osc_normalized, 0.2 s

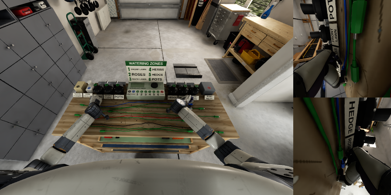R 533 -344 883, -7 -79 -61, 100 -9 0, 14, tips 17 26 106, 17 67 108, 6 43 74, -10 40 66, -21 39 60. L 542 415 888, 22 76 -62, -96 28 0, 9, tips 17 -29 106, 18 -64 108, 7 -43 74, -10 -40 66, -22 -39 59. Base. Head 0 53. Camera 124 0 1523, 60 0 -80, 0 -100 0

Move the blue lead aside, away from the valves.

[0.001, 0.001, -0.023, 0.000, 0.000, 0.000, 0.83, 0.000, 0.000, 0.000, 0.000, 0.000, 0.000, 0.000, 0.000, 0.000, 0.000, 0.000, 0.000, 0.000, 0.000, 0.000, 0.077, -0.019, -0.001, 0.000, 0.000, 0.000, 0.81, 0.000, 0.000, 0.000, 0.000, 0.000, 0.000, 0.000, 0.000, 0.000, 0.000, 0.000, 0.000, 0.000, 0.000, 0.000, 0.000, 0.000, 0.000, 0.000, 0.000]
